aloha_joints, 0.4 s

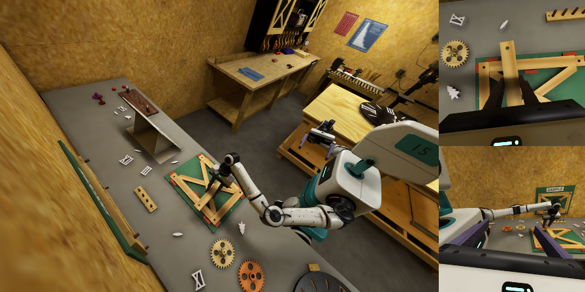R joints 55 41 -21 139 -70 57 10, 268 14 387, -4 99 -16, 98 0 -21, 128. L joints 79 44 -65 64 -127 107 102, 570 467 105, 0 37 -93, 100 0 0, 39. Torso joints 382. Base. Camera 437 838 930, 29 -61 -74, -76 -61 21
[1.375, 0.759, -1.134, 1.123, -2.214, 1.875, 1.780, 0.31, 0.959, 0.713, -0.372, 2.426, -1.225, 0.995, 0.174, 1.00, 0.382, 0.000, 0.000, 0.000]

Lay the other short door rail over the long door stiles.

[1.376, 0.757, -1.135, 1.118, -2.214, 1.877, 1.779, 0.23, 0.960, 0.711, -0.373, 2.424, -1.224, 0.996, 0.172, 1.00, 0.382, 0.105, -0.002, -0.036]
